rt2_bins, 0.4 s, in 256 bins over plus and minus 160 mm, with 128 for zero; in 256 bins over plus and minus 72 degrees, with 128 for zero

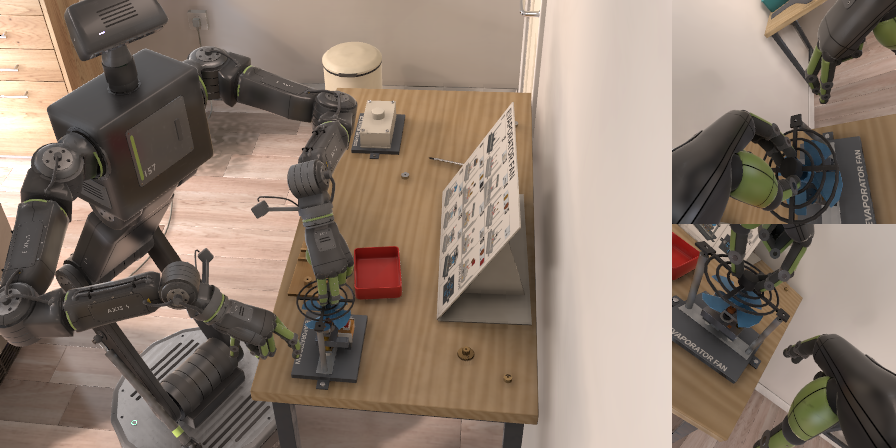R 543 -214 981, 8 5 -100, 84 54 9, 96, tips 15 -12 123, 23 106 124, 6 106 125, -10 40 66, -22 39 60. L 570 -60 1017, 1 -1 -100, -81 58 -1, 18, tips 15 -30 124, 24 -63 125, 6 -63 125, -10 -43 56, -22 -42 51. Base. Camera 1350 -926 2193, -49 58 -65, 80 60 -7

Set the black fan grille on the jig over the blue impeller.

0 128 128 128 128 128 128 0 128 128 128 128 128 128 128 128 128 128 128 128 128 128 128 128 128 122 128 128 128 248 128 128 128 128 128 128 128 128 128 128 128 128 128 128 128 128 128 128
